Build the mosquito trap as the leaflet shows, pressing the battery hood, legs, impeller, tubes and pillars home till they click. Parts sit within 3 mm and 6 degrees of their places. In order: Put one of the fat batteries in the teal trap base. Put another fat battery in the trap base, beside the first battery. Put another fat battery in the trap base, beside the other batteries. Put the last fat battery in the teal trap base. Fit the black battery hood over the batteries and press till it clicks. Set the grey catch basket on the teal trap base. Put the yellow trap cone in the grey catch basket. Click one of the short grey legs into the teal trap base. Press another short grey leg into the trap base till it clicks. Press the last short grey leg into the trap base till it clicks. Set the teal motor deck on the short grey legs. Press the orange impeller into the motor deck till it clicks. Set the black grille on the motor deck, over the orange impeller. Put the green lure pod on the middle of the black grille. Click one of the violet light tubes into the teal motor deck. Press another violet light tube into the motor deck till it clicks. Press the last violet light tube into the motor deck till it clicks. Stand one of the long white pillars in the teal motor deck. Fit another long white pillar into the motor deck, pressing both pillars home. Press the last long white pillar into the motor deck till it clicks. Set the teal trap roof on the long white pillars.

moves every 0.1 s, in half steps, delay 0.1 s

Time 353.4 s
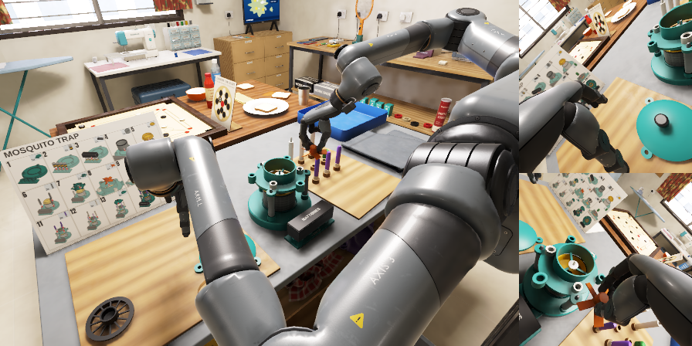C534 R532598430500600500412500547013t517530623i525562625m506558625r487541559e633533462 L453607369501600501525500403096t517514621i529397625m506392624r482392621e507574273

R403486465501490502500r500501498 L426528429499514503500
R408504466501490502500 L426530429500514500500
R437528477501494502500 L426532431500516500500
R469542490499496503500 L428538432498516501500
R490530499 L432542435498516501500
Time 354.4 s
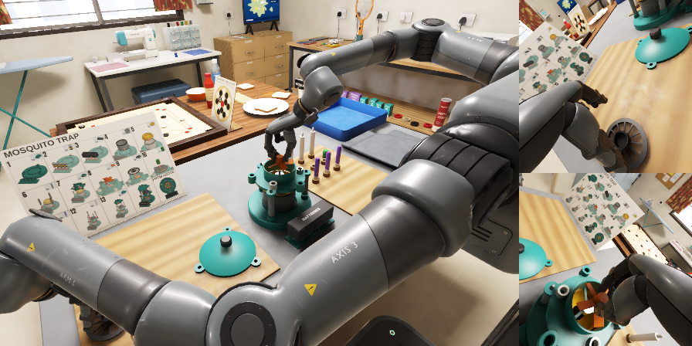C534 R510602421499600500408499540013t517530623i525562625m506558625r487542556e610537456 L415631334500600501496501400096t517514621i529398625m506392624r482392621e497579289

L499530494
R502498499 L501510497
hold
hold
hold
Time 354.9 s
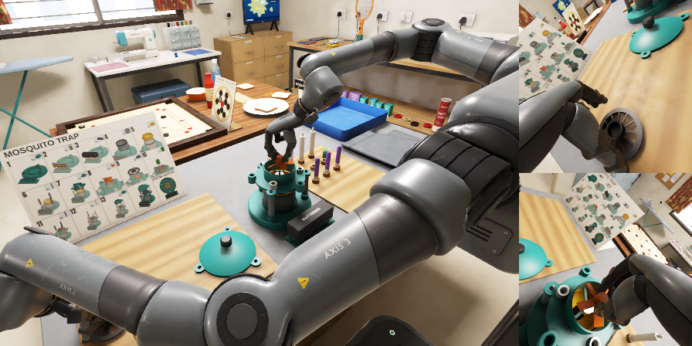C534 R510602421499600500408499540013t517530623i525562625m506558625r487542556e610537456 L414637333499600501493501400096t517514621i529398625m506392624r482392621e496581293

L500498500
L500496500
hold
L498498501
hold
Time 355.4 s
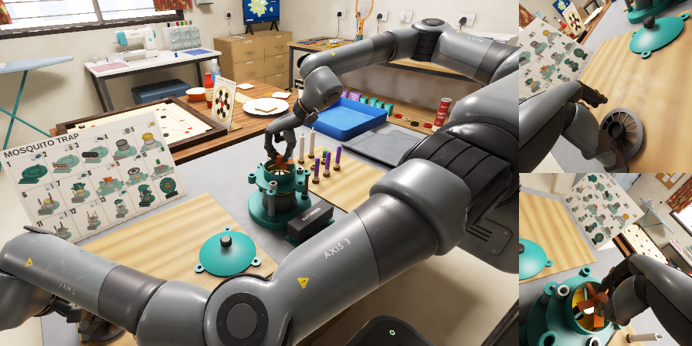C534 R510602421499600500408499540013t517530623i525562625m506558625r486542556e610537456 L414636333499600501493501400096t517514621i529398625m506392624r482392621e496581293

hold
hold
R501502502498500501500
R502508504497500504500
R502516504497500504500
R501522502
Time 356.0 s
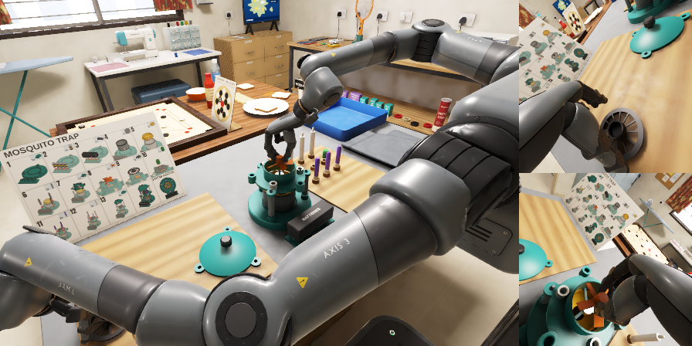C534 R510603422498600499408498540013t517530623i525562625m506558625r486542556e610538456 L414636333499600501493501400096t517514621i529398625m506392624r482392621e495581293

R500524500
R501526497
R502526499
R501524502
R501514502
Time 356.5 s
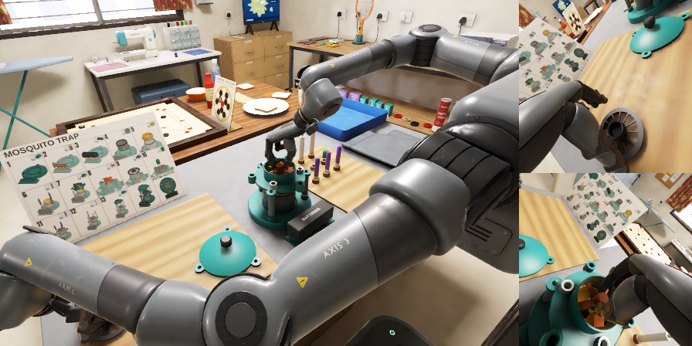C534 R510609422497600498408498540013t517530623i525562625m506558625r487542556e610541456 L414636333499600501493501400096t517514621i529398625m506392624r482392621e496581293

hold
hold
R500512500t503519494i499490496m500492496
R500522500t504529488i499484494m500487493r500500501
R502530499t505533486i499483493m500486493 L500500500
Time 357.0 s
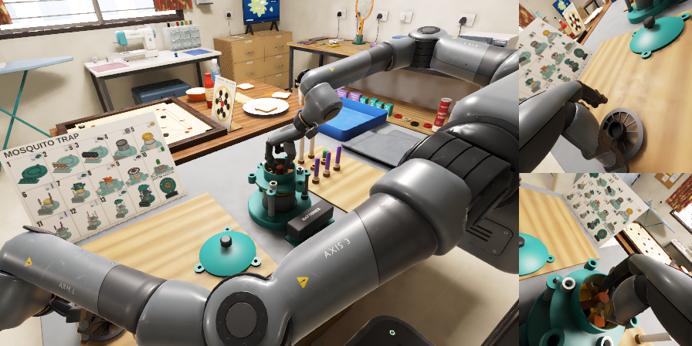C534 R510611422496600498408497540012t517530623i525561624m506557624r487542556e609542456 L414636333499600501493501400096t517514621i529398625m506392624r482392621e495581293

R503536501r500501500
R501536502t504533486i499484494m500485493
R501538502
hold
hold
R501524502
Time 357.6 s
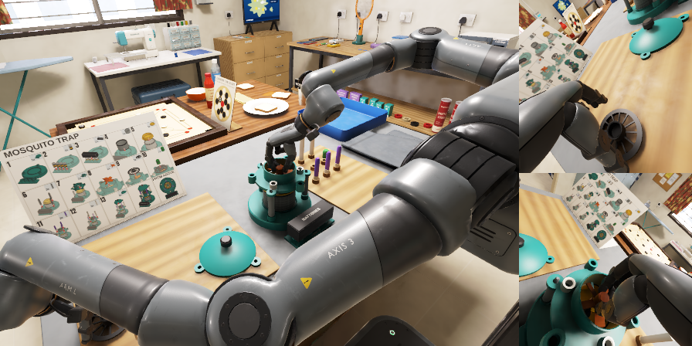C534 R510611422495600499408496540012t516531623i525561624m506557624r486543557e609543456 L415636333499600501493501400096t517514621i529398625m506392624r482392621e496581293

R501512502
R501502502
R501494502
R500494500
Rt504529487i499485494m500486492
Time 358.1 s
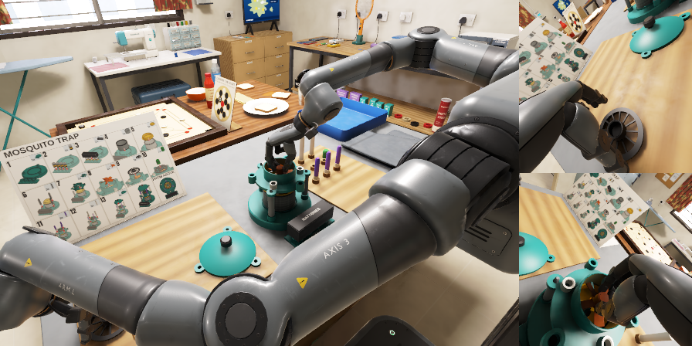C534 R510611422497600498408498540012t516531623i525561624m506557624r486543557e610542456 L414636333499600501494501400096t517514621i529398625m506392624r482392621e496581293

R503496501t503522492i499488496m500489494 L501500502
L501500502
hold
Rt502517494i499491497m500491496 L500502500t500497501i500501500m500501501r500503500
R500502500t501506499i500497499m500497499 L502514499t500491502i499506500m500507501r501509500
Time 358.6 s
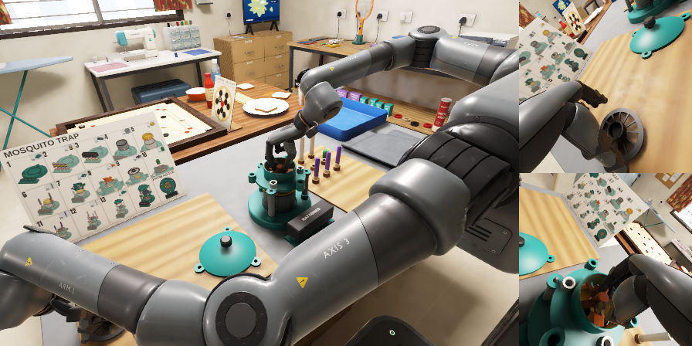C534 R510611422497600498408498540012t516531623i525562624m506557624r486543557e610542456 L414636333499600501494501400096t517514621i529398625m506392624r482392621e496581293

R500504500t500499500i500501500m500501500 L503528501501502497500t500488502i499510500m500511501r501511500
Rt500499500 L503532501i499508499m500512500r501513500
Rt500499500i500502500m500502500 L501524502t500490500i499508499m500512500r501513500
Rt500499500i500502500m500502500 L502514499t500489500i499510500m500512500r501513500
Rt500496500i501506500m500508500r500499502 L501504497t500489500i499512500m500512500r501512500
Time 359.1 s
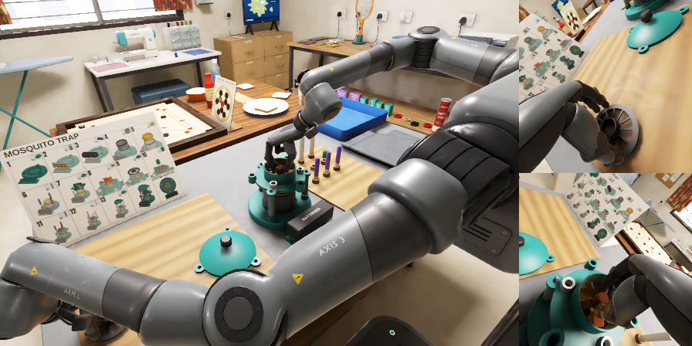C534 R510611422497600498408498540017t516528624i525564625m506559625r486543557e610542456 L414642334501600501493501400072t517499624i527411625m506408625r484411621e495583296

R499496498t500495500m500509500r500499505 Lt500488500i499512500m500512500r501512500
R500490500t500497500i500503500r500499505 Lt500489500i499511500m500512500r501512500
R503472505500502500500t501500500m500503500r500499505 Lt500490500i499512500m500512500r501512500
R510454515500506500500r500499505 Lt500490500i499512500m500512500r501512500
R527450537500512500500r500499504 Lt500491500i499506500m500512500r500505500
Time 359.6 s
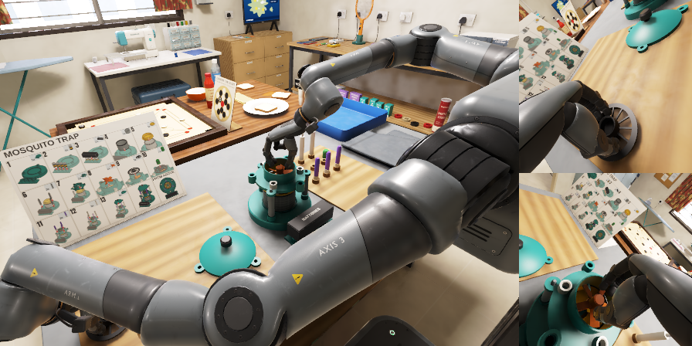C534 R510607423497600498409498541028t517524623i526569625m506568625r487541563e610541457 L414643333500600501493501400037t517482624i526430625m506427625r485429621e495583296

R545456564500516500500r500499503 Lt500490500i500505500m500505500r500505500
R554468582499516498500 Lt500500499m500500499r500504500
R557482587501516497500 Lt501495498i499506498m500501498r501506500
R558492589501516497500 Lt501489497i499509497m500504498
R559498586499516498500 Lt502486497
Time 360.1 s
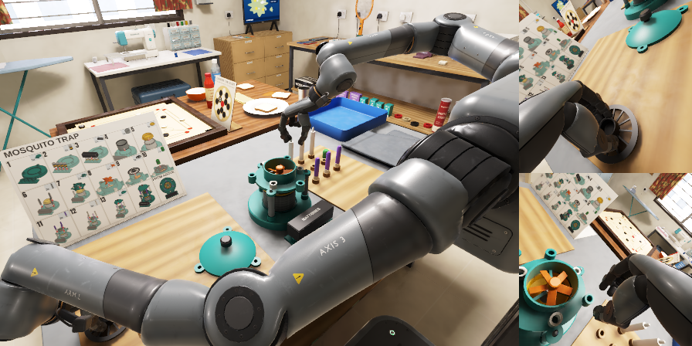C534 R525598444497600499416498555027t517525624i525569625m506568625r487540566e630535462 L414643333500600501493501400028t516478623i525435625m506434624r486439621e495583296

R560502588500516500500 Lt501489498i499506498m500502500
R560506588502516499500 L501496502
R560512588501514497500 L504474503i499507498
R557516587501514497500e554500498 L508448507500502500500m500503499
R559522586500516500500e551502497 L524430523500504500500e511478457
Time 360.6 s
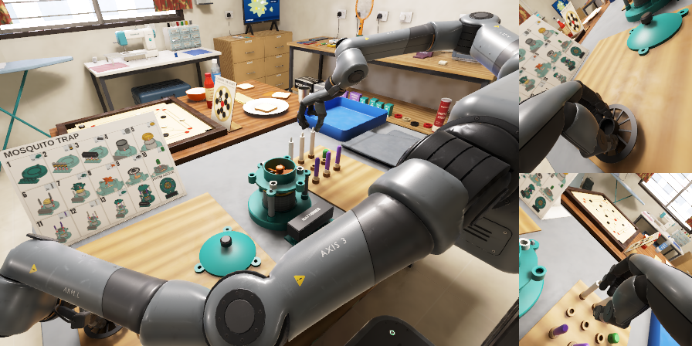C534 R541600468498600500425499566027t517525624i525569625m506568625r487540566e648536463 L415637334500600501492501400027t516478623i525435625m506433624r486440621e496581293

R558528584500516500500e544510496 L542424539500506500500
R556538581502514499500e539512497 L556430551500508500500t503490498
R552548578502514499500 L562438559500508500500t503488498i499508498m500504499
R548562570500514500500 L564448563502506499500t503486498i499509498
R540574560502514499500 L567452564502506499500t502485497
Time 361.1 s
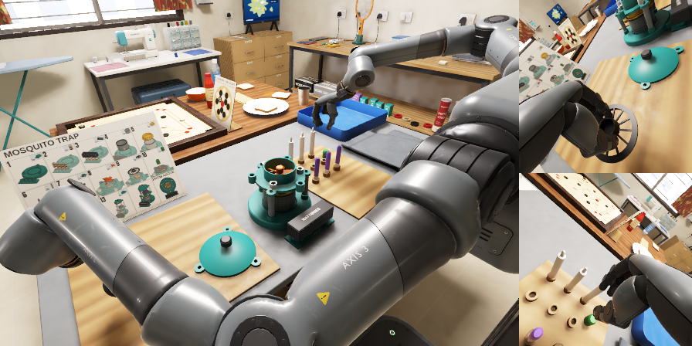C534 R554610488499600500434499575027t517525624i525569625m506568625r487540566e656538462 L428621346500600500486500401027t517478623i525435625m506434624r486440621e500577283

R528584542502512499500 L570456564502508499500i499510497
R515590524500510500500 L571460566502508499500t501486497
R508580510 L570464569500506500500
R504560503 L572464568499506498500e498488496
R502532499502500499500 L573466567501506497500e494486501
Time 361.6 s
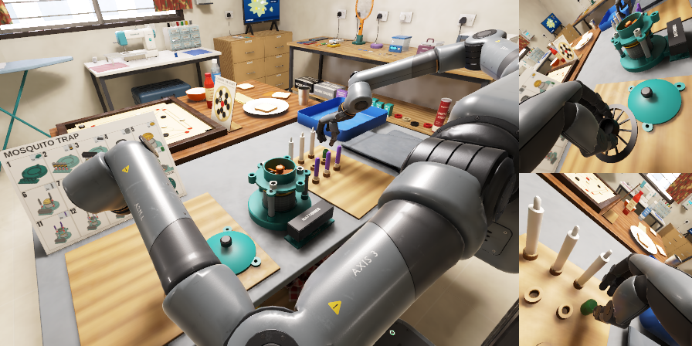C534 R559632496499600500440499580027t517525624i525569625m506568625r487540566e656547463 L448610364499600500480500402026t516477623i525435625m506434624r486440621e502576279

L574468569502506499500
R499500498 L574472569502506499500
L573474570502506499500
L574476571500508500500
L576476572500508500500
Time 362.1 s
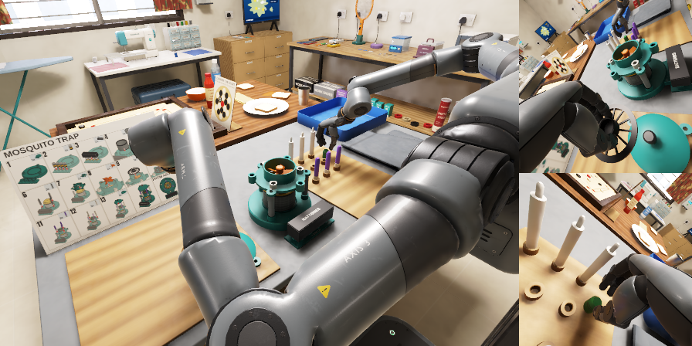C534 R559634496499600501440499580027t517525624i525569625m506568625r487540566e655549464 L468602382500600500475500403026t516477623i525435625m506434624r486440621e499573282

L575478570502506499500
L575480570502506499500
L575482570502506499500
L576486572502508499500t503486497m500505498
L579490573502508499500
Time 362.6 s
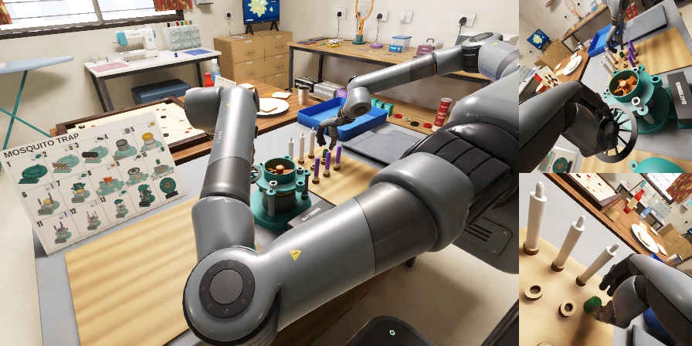C534 R559634496499600501440499580027t517525624i525569625m506568625r487540566e655549464 L489597401500600500468500405026t516477623i525435625m506434624r486440621e492571293

L578494571500508500500
L574502569501508502500
L570512564503508501500
L550524545502508499500
L527532524
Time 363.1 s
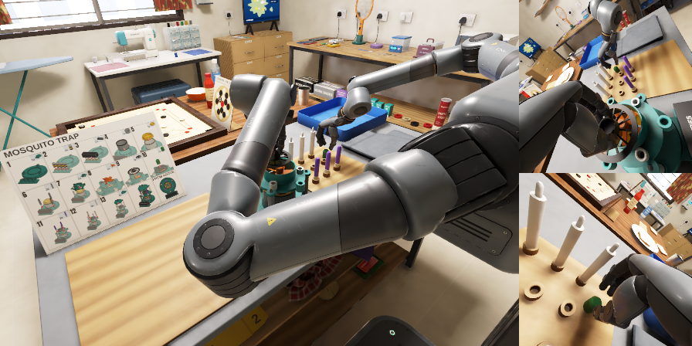C534 R559634496499600501440499580027t517525624i525569625m506568625r487540566e655549464 L509598420500600500461500408026t517477623i525435625m506434624r486440621e487575312

L509524509502502499500
R499498498
hold
hold
Rt500497500i500503500m500503500 L503508501
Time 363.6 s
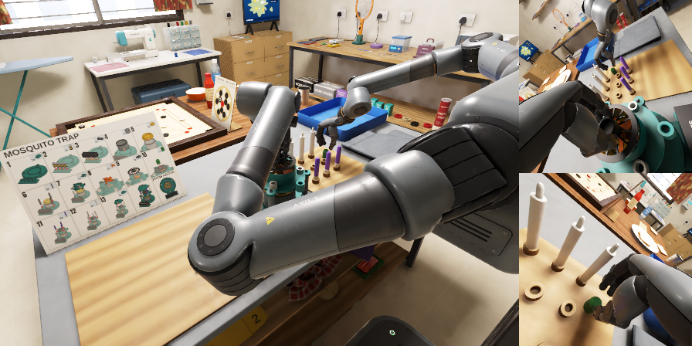C534 R559634496499600501440499580027t517525624i525569625m506568625r487540566e655549464 L511601422500600500460500408026t517477623i525435625m506434624r486440621e488578315

Rt500491500i501508500m500509500 L504518503502500499500
Rt500491500i501509500m500509500 L504522503
L500520500
L500512500
L500504500
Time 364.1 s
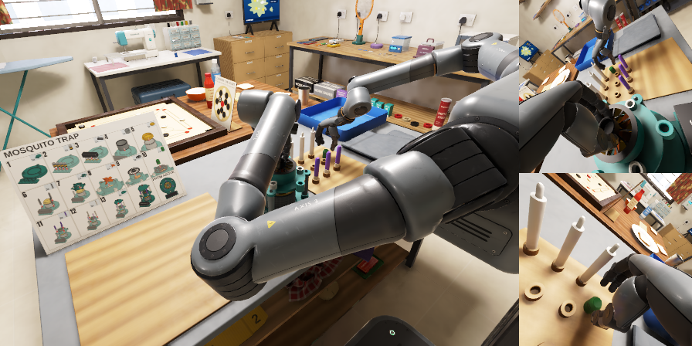C534 R559634496499600501440499580045t517516624i526578625m506578625r487540566e654549464 L511606422501600501460501408026t517477623i525435625m506434624r486440621e489580314

hold
hold
R500516500t500504500i500497500m500497500 L500500500t501490498i499507498m500503499
R500532500t500509500i499492500m500492500 L500498500t500496500i500502500m500501500
R500534500t500512500i499488500m500488500 Lt500501500i500499500m500499500r500499500
R500526500t500511500i499488500m500488500 L500498500t500501500i500499500m500499500r500498500
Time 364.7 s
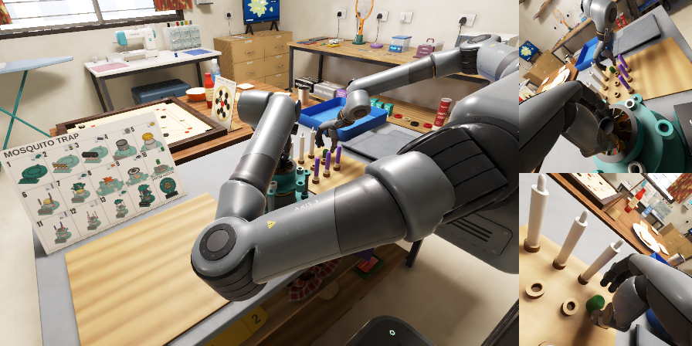C534 R559638496499600501440499580039t517519624i526575625m506575625r487540566e654550464 L512606422501600501460501408027t517478624i525435625m506434624r486440621e489580314

R502516499500498500500t500510500i499488500m500488500 L500496500t500501500i500498500m500498500r500497500
Rt500501500i500499500m500499500 L499492498t500502500i500498500m500497500r500497500
Rt501505498i500499499m500500499r500500499 L498476496t500505500i501493500m500494500r499493500
Rt501510496i500497498m500498497r500500497 L492464490500498500500t500507500i501490500m500491500r499485500
Rt501511496i500495498m500496497 L476464470499496498500t500504500r499487500
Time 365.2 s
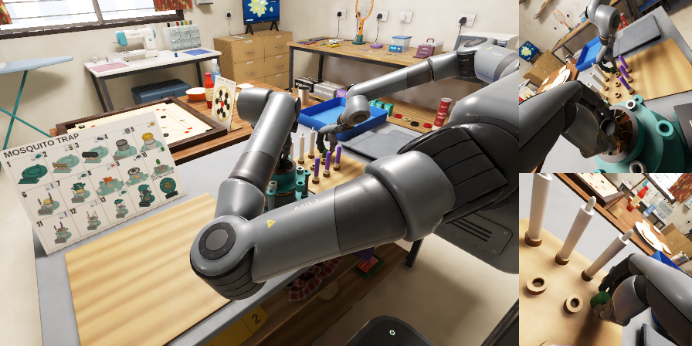C534 R559641496499600500439499580021t517528624i525565625m506565625r487540566e653552464 L511603422501600501460501408034t517481624i526431625m506430624r486435621e488579314

Rt501511497i499493498m500494498r500500497 L458472445500494500500
Rr500500497 L443478426500494500500r500497500
R499494498r500500497 L435482415500494500500t500499500
R499470498r500500497 L431488412500494500500
R500440500 L434492413498494501500
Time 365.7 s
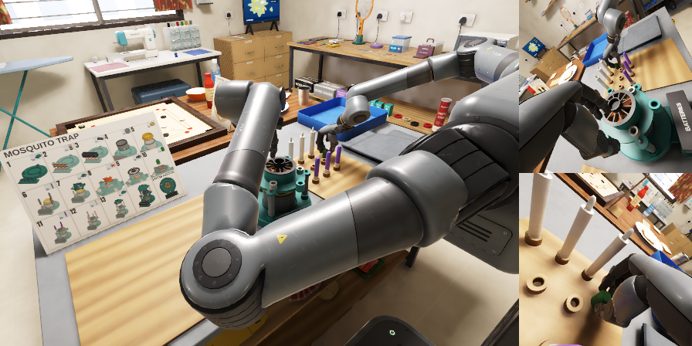C534 R559641496499600500439499580019t517529623i525565624m506564624r487540561e653552464 L499596407501600502464502407046t516485624i526422625m506422624r485422621e490572298

R497414499r500501497 L433494411497494499500
R498396496500496500500e523450492 L433496411497494499500
R488394482500490500500 L431498412498494501500
R473400464500486500500r500501499 L430500411498494501500
R460416444499482498500 L430504411497494499500
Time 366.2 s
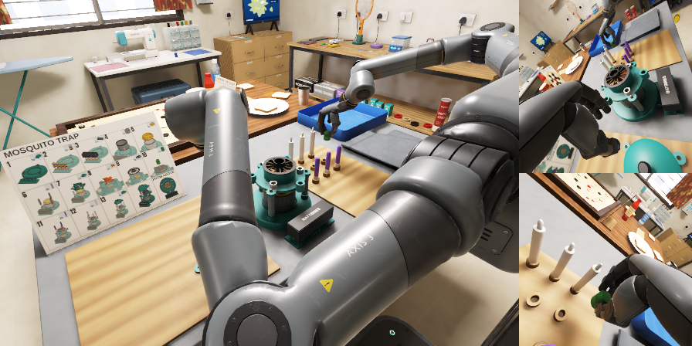C534 R558618494499600501437499577019t517529623i525565624m506564624r487541558e658541462 L481594383500600501470502405045t517484624i526422625m506422624r485422621e500570280

R453428432499480498500 L431506412497494499500
R448442422500480500500 L434512418498492501500
R445452416500480500500 L442516424498492501500
R440460412500480500500 L461524446
R439468410500480500500e444484501 L477528471497496499500
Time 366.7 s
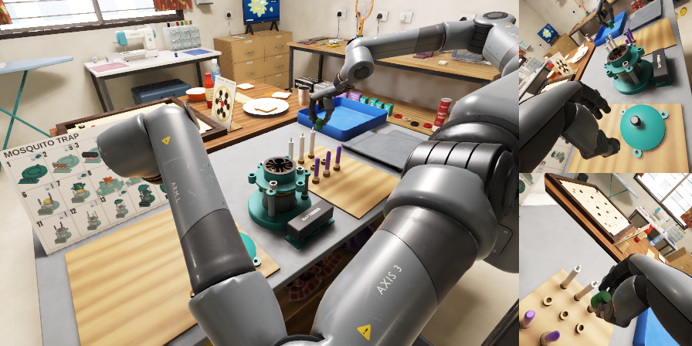C534 R546599475499600501424499565019t517529623i525565624m506564624r487542557e653536462 L464596361500600501476501403045t517484624i526422625m506422624r485422621e508577273

R439476410500480500500e440484499 L490522490
R439480410500480500500
R441484409500480500500 L501500502
R437488407500478500500
R437494407501478502500 L500500500
